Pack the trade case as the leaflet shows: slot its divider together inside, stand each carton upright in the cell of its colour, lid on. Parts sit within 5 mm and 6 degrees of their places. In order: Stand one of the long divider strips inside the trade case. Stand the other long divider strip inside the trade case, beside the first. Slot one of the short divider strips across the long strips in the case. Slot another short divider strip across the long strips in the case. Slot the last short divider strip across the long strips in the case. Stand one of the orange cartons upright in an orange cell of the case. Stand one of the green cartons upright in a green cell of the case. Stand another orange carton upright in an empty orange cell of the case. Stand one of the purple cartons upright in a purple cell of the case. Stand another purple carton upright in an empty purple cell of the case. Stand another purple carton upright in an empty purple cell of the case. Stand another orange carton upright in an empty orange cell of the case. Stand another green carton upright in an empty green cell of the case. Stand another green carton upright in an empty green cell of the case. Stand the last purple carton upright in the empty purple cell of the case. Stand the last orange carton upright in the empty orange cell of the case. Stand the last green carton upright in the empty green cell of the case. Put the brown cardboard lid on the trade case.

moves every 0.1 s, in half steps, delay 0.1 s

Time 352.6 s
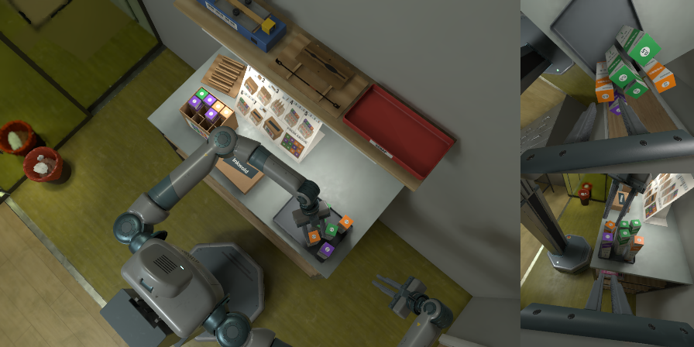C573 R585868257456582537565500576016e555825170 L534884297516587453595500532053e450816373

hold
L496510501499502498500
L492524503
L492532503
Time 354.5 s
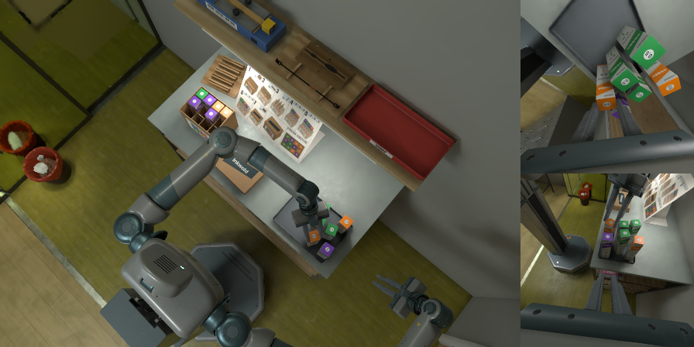C573 R585868256456582537565500576016e555826170 L533886297515587452595500531041e450817373

L432414523500492500500e445436540
L413418542500490500500
L408428561500488500500
L412438579500488500500e401466564
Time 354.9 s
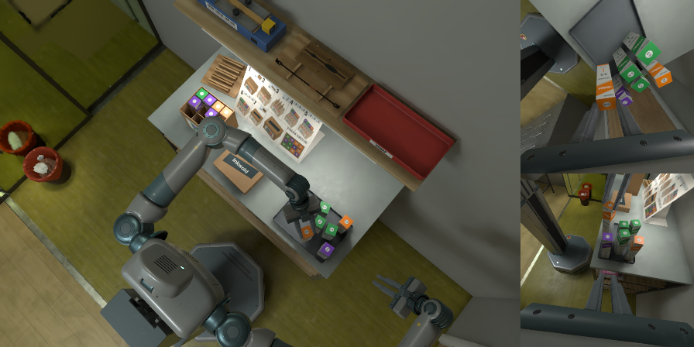C573 R585868256456582537565500576016e555826170 L523871300518587454594500535041e440806380

L416446591500488500500e394472562
L420454600498488501500e393482558
L423458603498488501500e389488553
L425462606498488501500e392494546
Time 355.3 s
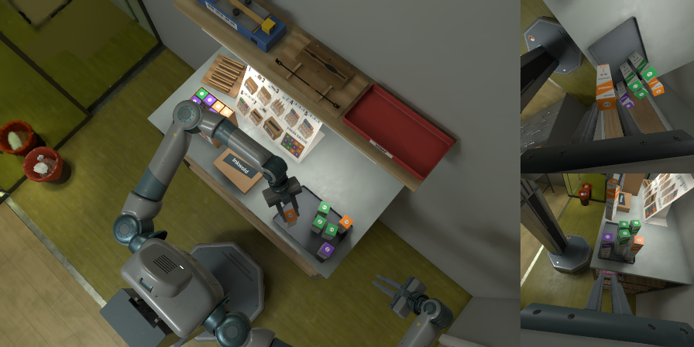C573 R585868257456582537565500576016e555825170 L508861316522587455591499542041e421800392

L427462608500488500500e392498541
L428462609501488502500e395500534
L429462608501488502500e398504529
L429462608500488500500e400502522
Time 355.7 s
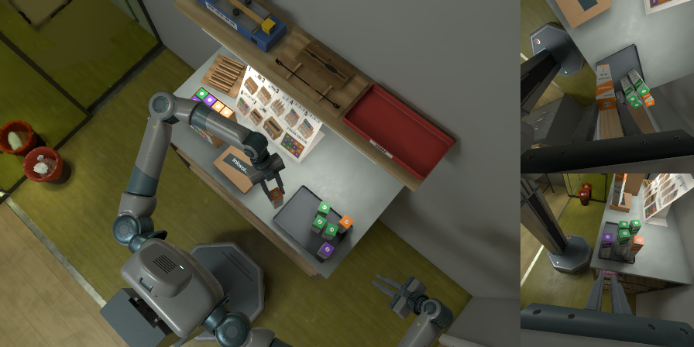C573 R585868257456582537565500576016e555825170 L495854336525586457587499550041e400799400

L431462610500488500500e402504518
L429458608500488500500e407500511
L428456606500488500500e414500506
L427458605501486502500e414502503
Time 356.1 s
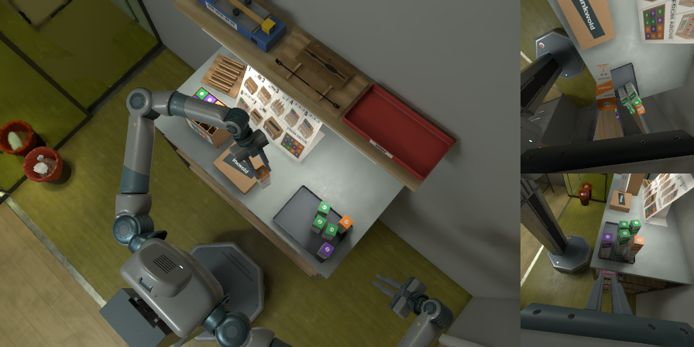C573 R585868256456582537565500576016e555825170 L483847356529586459583499556041e381799403

L425462606501486502500e420506501
L424470607500488500500e423508499
L424478607500488500500e428514498
L422488609500488500500e434514496
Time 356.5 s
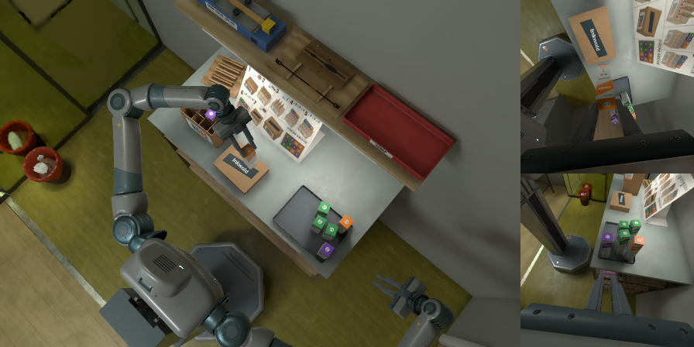C573 R585868256456582538565500576016e555825170 L470841375532586461578500563041e365800404

L423494610501488502500e438516495
L422500611501488502500e445518495
L423502610501488502500e452516494
L423506610500490500500
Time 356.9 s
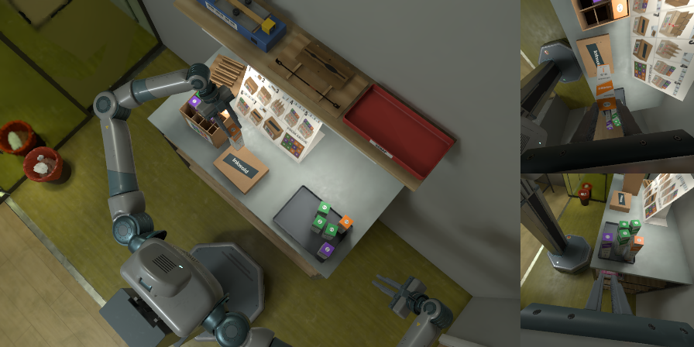C573 R585868257456582537565500576016e556825170 L456839395535586463573500569041e352803403

L425508609502490499500
L427514605502490499500
L435518596501490502500e483512498
L448518573501492502500e489508499
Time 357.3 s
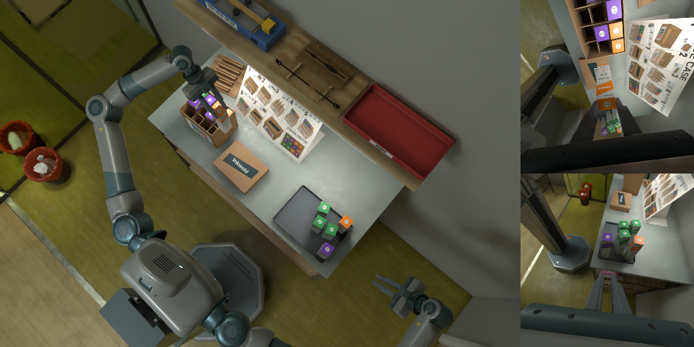C573 R585868257456582537565500576016e556826170 L443841415537586466568500573041e344807402

L465516550e497502500
L481510525e500504500
hold
hold
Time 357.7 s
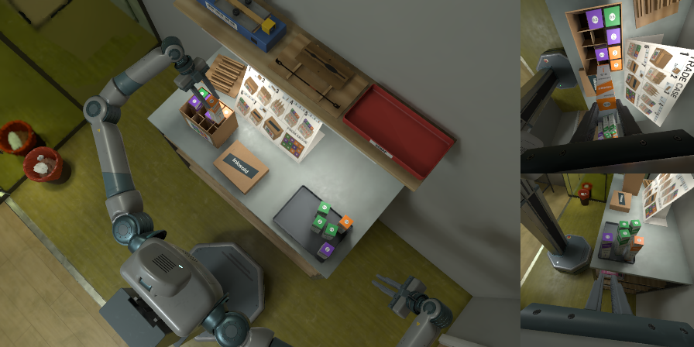C573 R585868257456582537565500576016e556826170 L436844426538586467566500575041e342808401

L499498498500498500500
hold
hold
L498510497
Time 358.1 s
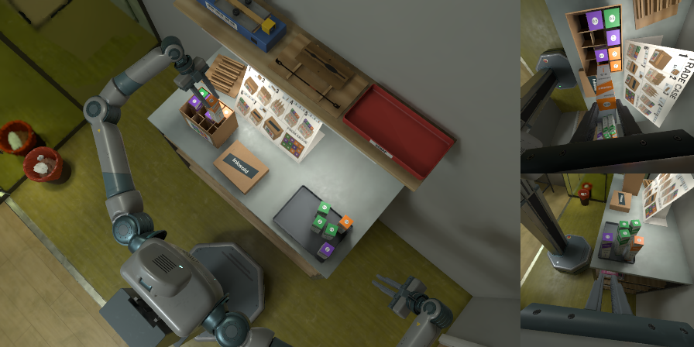C573 R585868257456582537565500576016e556826170 L435844426538587468565500576041e342808401

L498522494
L495536491503500498500
L494542489508500494500
L493546485510500490500
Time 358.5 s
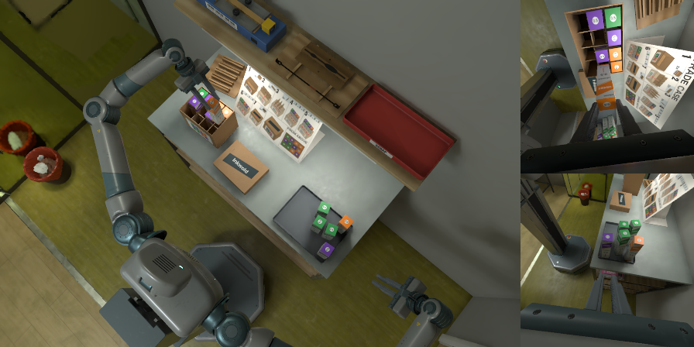C573 R585868257456582537565500576016e556826170 L435848426538587468565499576041e340810401

L493544485510500490500
L494538489507500492500
L496530495504500495500
L495522496
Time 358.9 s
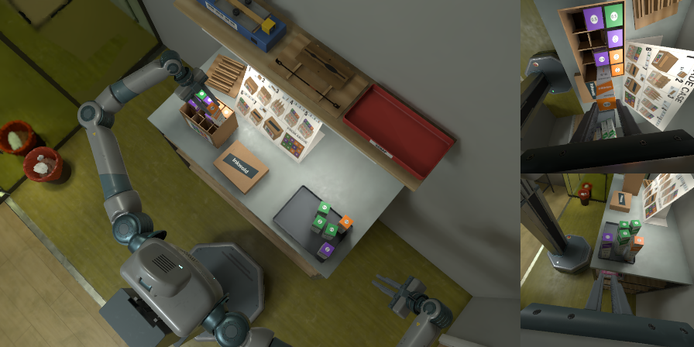C573 R584868257456582537565500576016e556826170 L435856423543586473565491576041e333815399

L494516492
L491510489
L491508489
L492508493
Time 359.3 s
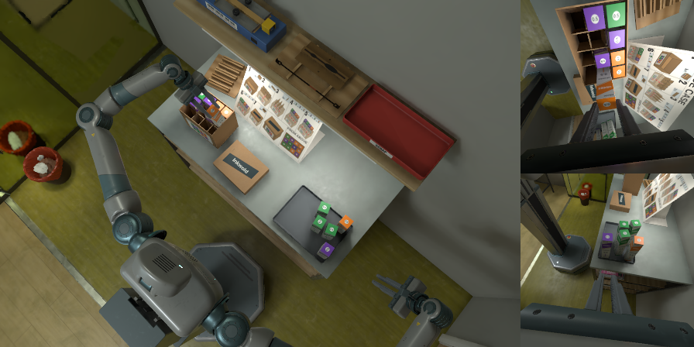C573 R585868257456582537565500576016e556826170 L434860423544586474565490576041e331817399

L495510496
hold
hold
hold
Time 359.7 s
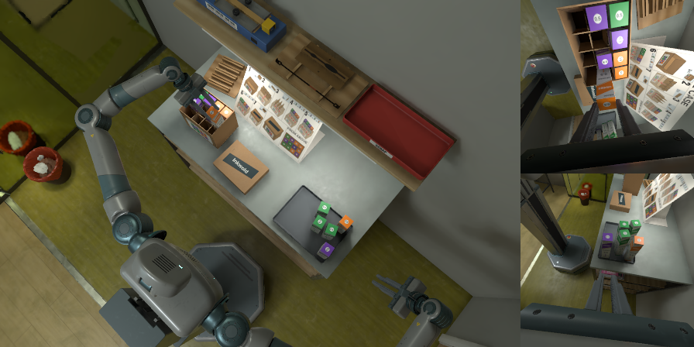C573 R585868257456582537565500576016e556826170 L433862422544586473565490576041e330817398

hold
L502510503497500502500
L506524508495500506500e530498512
L512542516490500510500e543502517
L515554519489500511500e549504518
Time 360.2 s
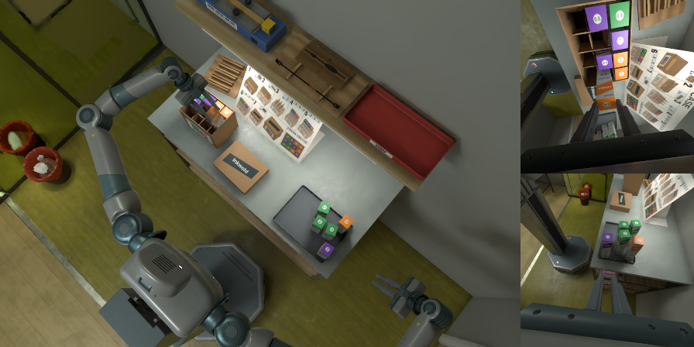C573 R585868257456582537565500576016e556826170 L434864423543586472565492576041e332818399

L511568514492500509500
L505576506
L498574501
L496568498
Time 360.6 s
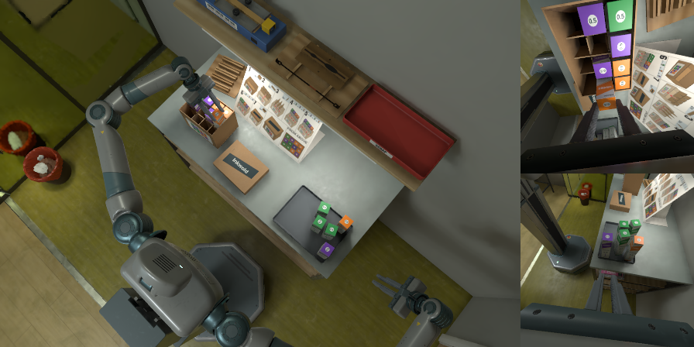C573 R585868257456582537565500576016e556826170 L436876426538587467565500576041e338820402

L497552500
L497536500
L497518500
L499508498500500500507
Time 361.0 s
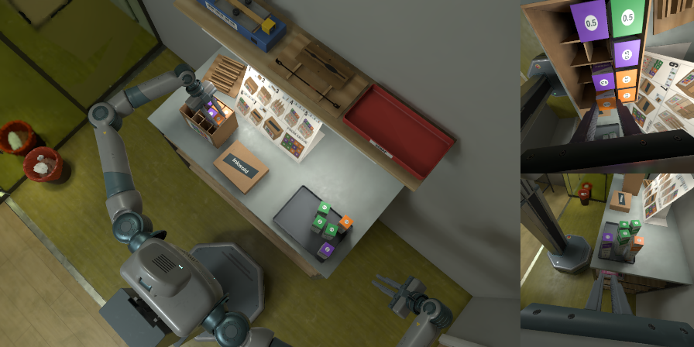C573 R585868257456582537565500576016e556826170 L436886426538587468565500576041e338824402

hold
L499498498
hold
hold
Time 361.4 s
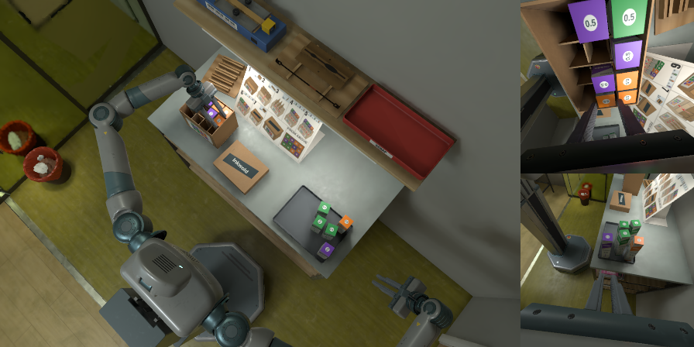C573 R585868257456582537565500576016e556826170 L436888425538587467565500576048e338824402

hold
hold
hold
L499484498
L501470494e507486502
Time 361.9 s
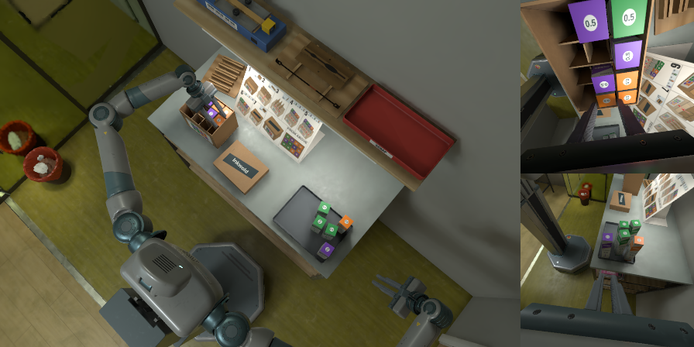C573 R585868257456582537565500576016e556826170 L436887426538587468565500576048e338824402

L515464481e510482503
L532466460e516484505
L555470437500498500500e526488508
L570472420e536488510
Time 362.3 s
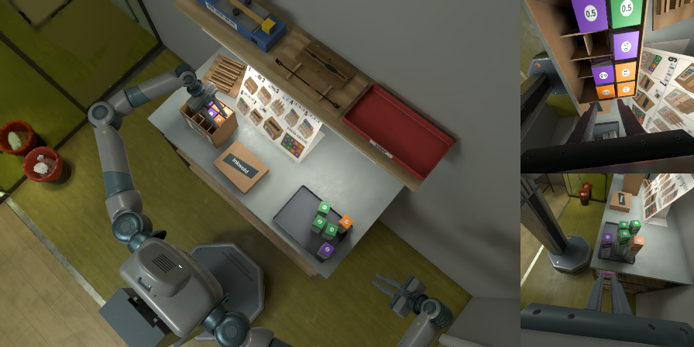C573 R585868257456582537565500576016e555825170 L439882423538587468565500576048e339822402

L580476410500498500500e544482511
L582478406
L582480406500498500500
L582482406
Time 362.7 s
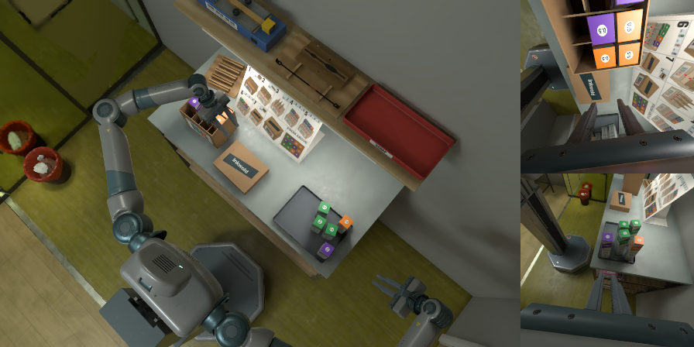C573 R585868257456582537565500576016e556826170 L453878408538587468564500577048e345819404

L582482406499498498500e570484512
L582484406499498498500e576478510
L583486408499496498500e582478507
L583488408499496498503e588480505
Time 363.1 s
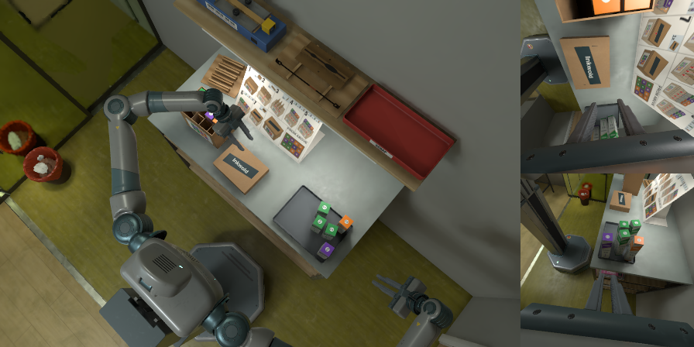C573 R585868257456582537565500576016e556826170 L468875391538587469563500578048e357815406

L583492408499494498500e588480503
L583496408499492498500
L582500406499492498500
L582502406500494500500
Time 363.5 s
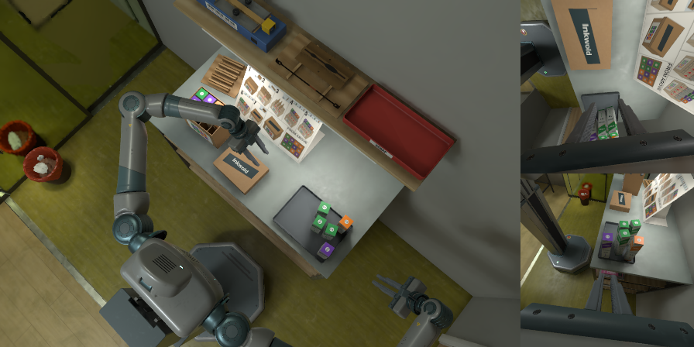C573 R585868256456582537565500576016e556825170 L484874374540587470560500580051e373811406

L583504408502496499500e607482485
L583506408500496497500e612484478
L583508408e613486473
L580508407499496498500e612490468
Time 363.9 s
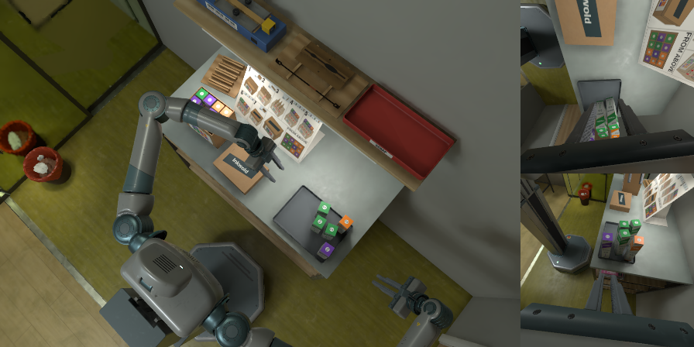C573 R585868256456582537565500576016e556826170 L500875357541587472557500582051e392808404

L581508409e613494463
L581510409e611494457
L581512409
L580512407500498500500
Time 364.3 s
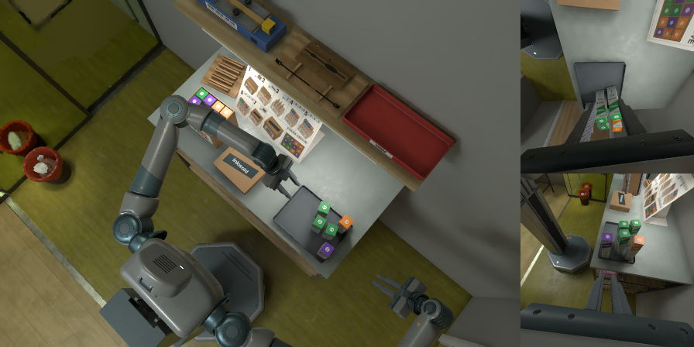C573 R585868256456582537565500576016e555825170 L515877340541587472556500583051e412806397

L582512406
L581512409500498497500e602504436
L578514414500498497500
L568516422
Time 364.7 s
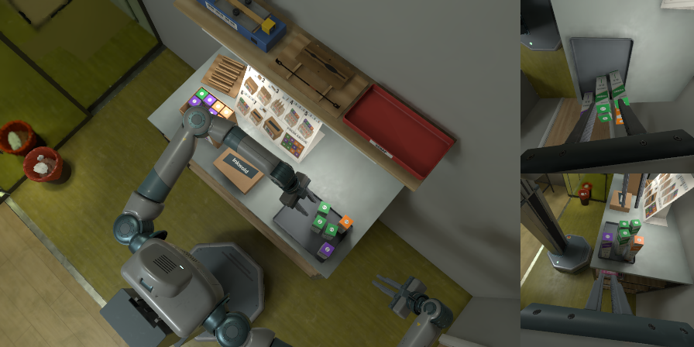C573 R585868256456582537565500576016e555826170 L531880323541587472555500583051e432806387

L550516441
L533514461
L515508481
hold
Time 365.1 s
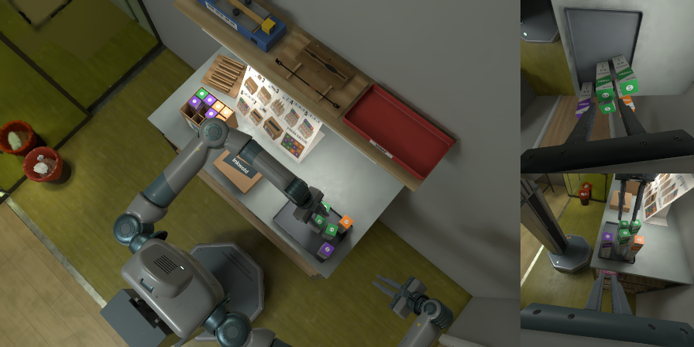C573 R585868256456582537565500576016e555826170 L542883312541587473555500584051e444808377

hold
L497498500
hold
L497500500
L494506502500498500500
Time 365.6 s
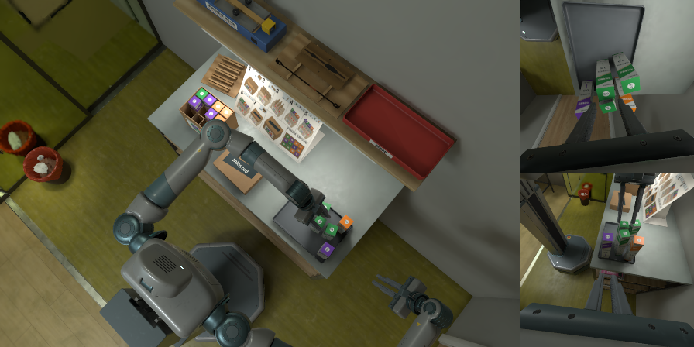C573 R585868256456582537565500576016e555825170 L543884311542587473555500584051e445809376

L491514505
L491520505
L492524503
L494522502e504514499
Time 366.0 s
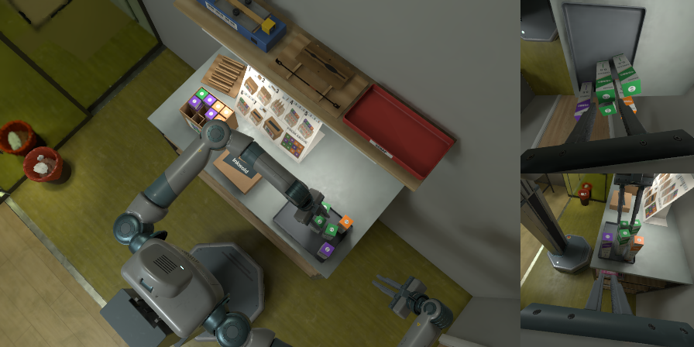C573 R585868256456582537565500576016e555826170 L542886311542587473554500584051e445810377

L496520501e503508498
Le503506498
hold
L497498500
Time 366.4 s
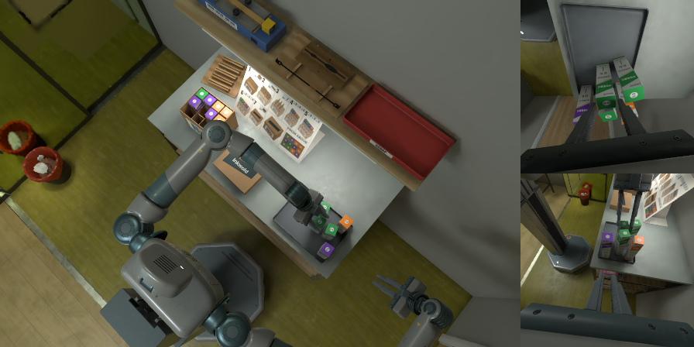C573 R585868256456582537565500576016e555826170 L542890312542587473554500584051e445811377

L497500500499500498487
hold
hold
hold
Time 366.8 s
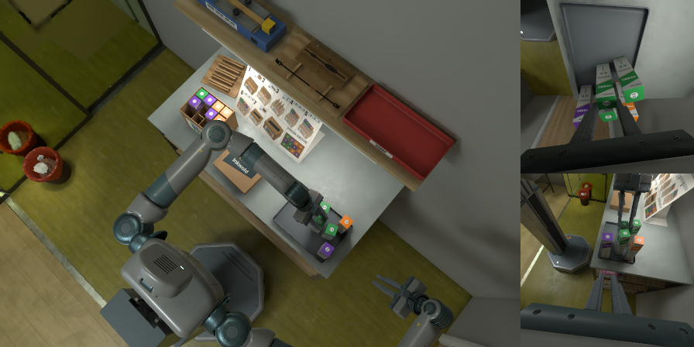C573 R585868256456582537565500576016e555826170 L542890312542586473554500584041e445812377

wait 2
L497486500
L496472501
L491452502500498500500
L481440505500496500500
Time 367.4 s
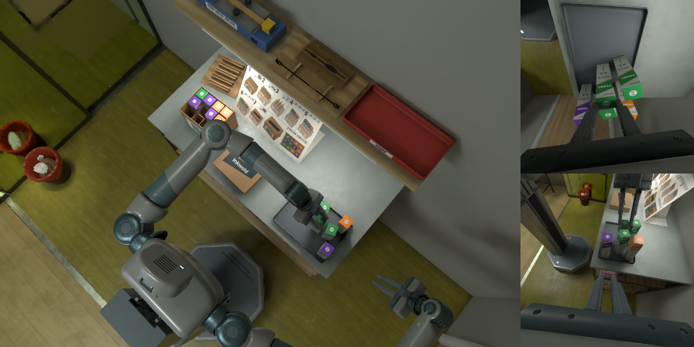C573 R585868257456582537565500576016e555826170 L542887312542586473554500584041e444811377

L457432513500492500500e468446515
L432430523500486500500e448438528
L412432533500482500500e430436537
L402436546500478500500e416442542
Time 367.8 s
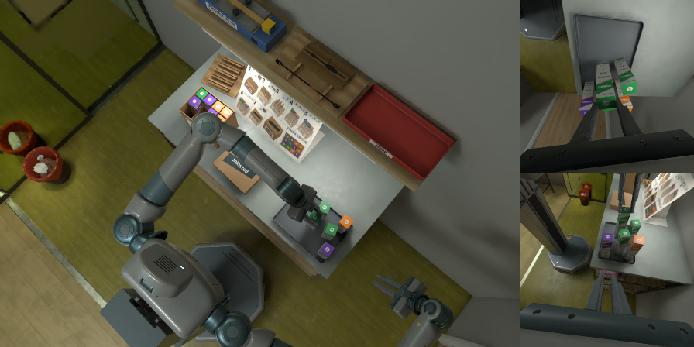C573 R585868256456582537565500576016e555825170 L534876314544586476548500588041e438802380

L400442557500476500500e408444541
L399446566498474501500e401448539
L402452573500474503500e398458539
L406456581500472503500e394468537
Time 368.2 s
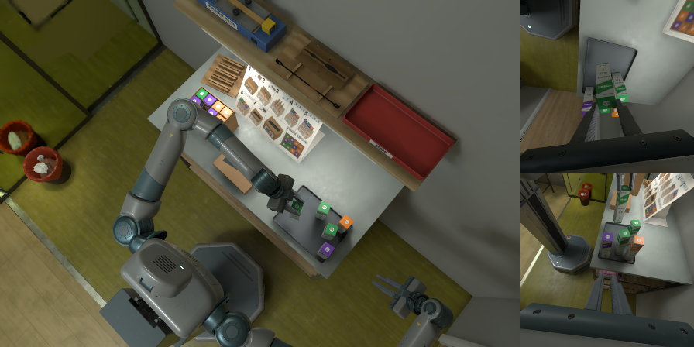C573 R585868257456582537565500576016e555825170 L516865325548586483534500594041e421791388

L410462590501472502500e393480535
L415464596501470502500e391484532
L417466602500470500500e387488527
L420468603500470500500e389492523
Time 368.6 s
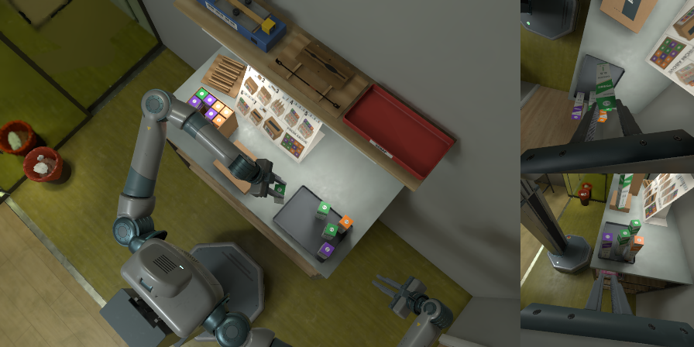C573 R585868256456582537565500576016e556826170 L501858341550586492517500599041e401786395

L420470603500472500500e389498517
L423470603501472502500e396502513
L424468605501470502500e398504509
L424466604501470502500e400506504
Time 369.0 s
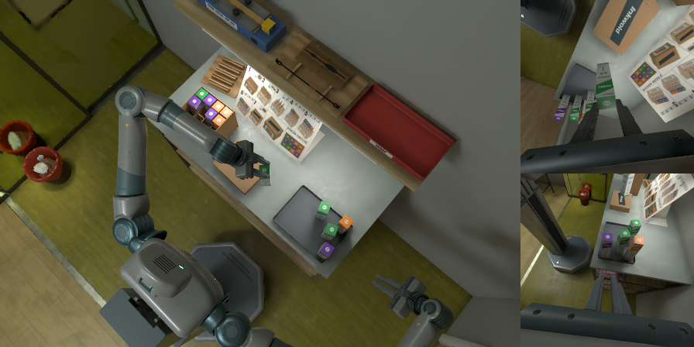C573 R585868256456582537565500576016e556826170 L487853360551586501499500600041e380785398

L423464603500470500500e402508500
L422462601500470500500e406510497
L420458600500470500500e411510493
L418458597500470500500e414512491
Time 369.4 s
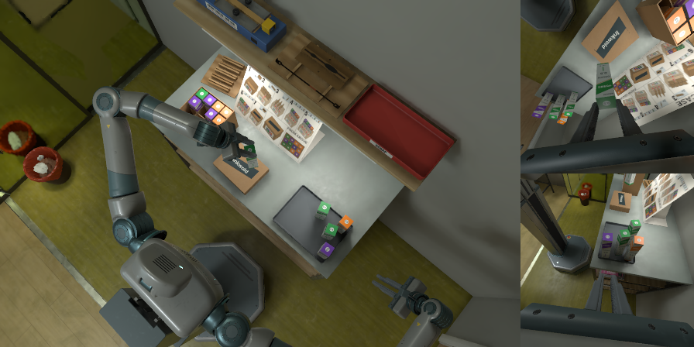C573 R585868256456582537565500576016e556826170 L473847379549586510480500598041e361786399

L415462596501472502500e416516489
L412468596501470502500e422518487
L411476597501470502500e426522486
L412482599500470500500e429528487
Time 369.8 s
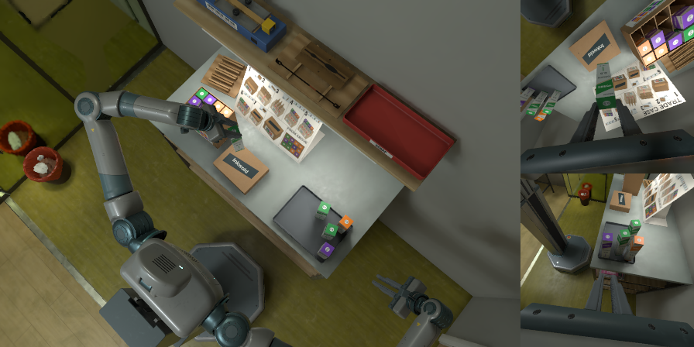C573 R585868256456582537565500576016e556826170 L458840397546587519463500593041e345789397

L412490602500470500500e435532488
L412496602500470500500e440534488
L413502600501470502500e446534489
L413504600501470502500e453532488
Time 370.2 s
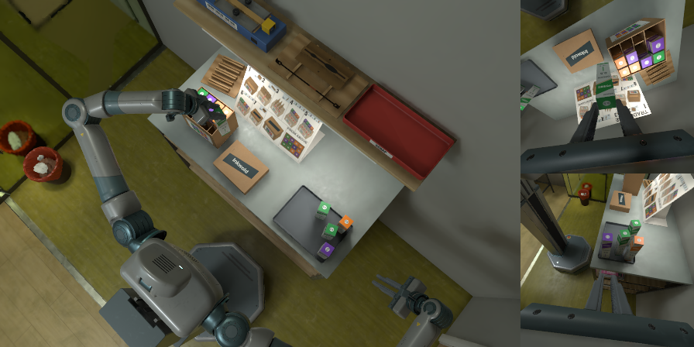C573 R585868257456582537565500576016e556826170 L443839415542587526446501584041e331795394

L413508600503470500500e457530488
L415510599502472499500
L420514595502472499500
L425518586500476500500
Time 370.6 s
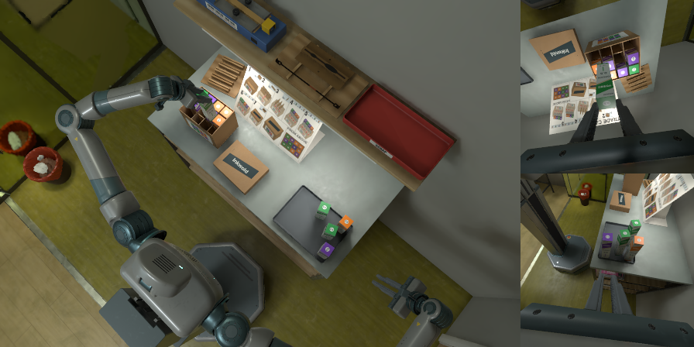C573 R585868257456582537565500576016e556826170 L427840433537586534432501573041e322801391

L442520565501480502500
L462516542501486502500
L480510520
hold
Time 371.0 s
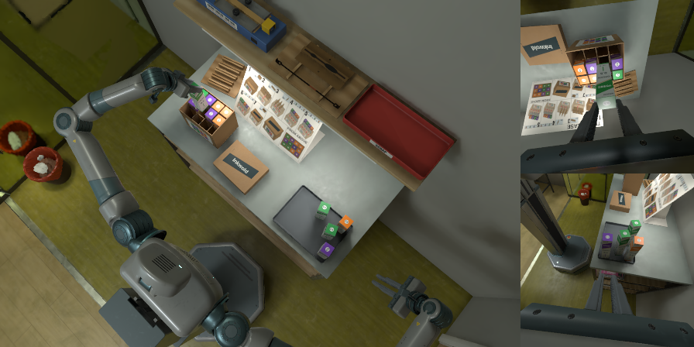C573 R585868257456582537565500576016e556826170 L418844445533587538424500565041e318806390

hold
hold
L499508496
L499520493502502499500
L500534490507502499500
